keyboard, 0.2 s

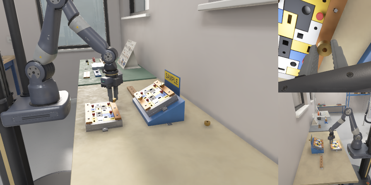R -145 371 1010, 0 100 1, 63 -1 77, 25. Base. Camera 457, -1 32 95, 100 3 0

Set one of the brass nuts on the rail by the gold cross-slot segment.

> d4 f10 s19 q11 x25
